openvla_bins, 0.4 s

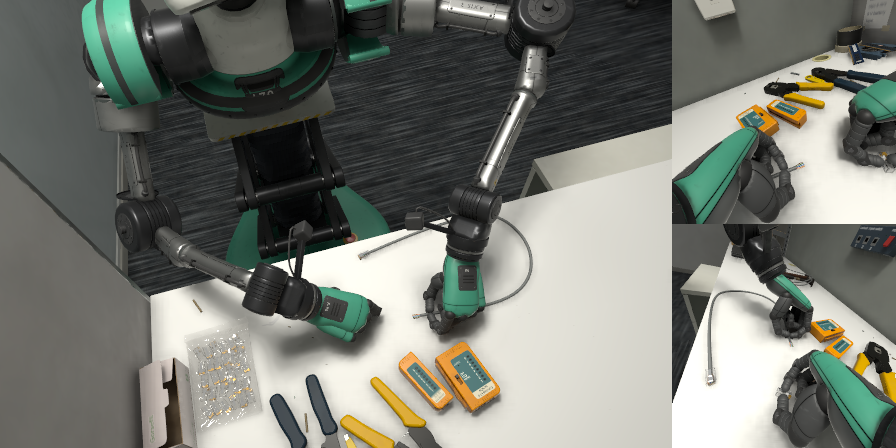R 38 152 848, 20 23 95, 93 25 -26, 0, tips 18 36 106, 20 54 108, 6 44 64, -10 41 57, -22 41 52. L 165 164 826, -29 57 77, -16 -82 54, 0, tips 18 -37 106, 19 -51 108, 7 -44 66, -10 -40 59, -21 -40 53. Camera 791, -9 -54 -84

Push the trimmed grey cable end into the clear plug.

125 113 105 116 136 131 0 128 121 132 127 134 132 128 129 127 128 128 128 128 129 127 127 121 112 129 131 132 0 127 133 132 127 123 132 128 127 126 128 128 127 128 127 126
